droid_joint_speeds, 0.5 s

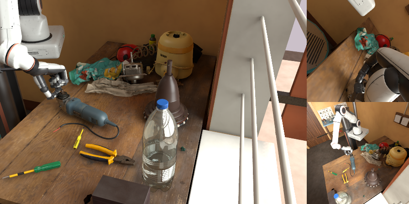R joints 85 35 109 7 82 158, 203 -403 826, 26 -10 -96, 37 93 1, 0, tips 24 56 155, 26 77 157, 9 64 89, -14 60 80, -31 59 72. Torso joints 534. Base. Camera 442 -1478 1511, 14 81 -56, 99 -15 3

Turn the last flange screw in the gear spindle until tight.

[-0.18, 0.15, -0.27, -0.58, 0.37, -0.50, 1.00, -0.002, -0.015, 0.007, -0.003, 0.015, 0.007, 0.000, 0.000, 0.000, 0.000, 0.000, 0.000, 0.000, 0.000, 0.000, 0.000, 0.000, 0.000, 0.000]
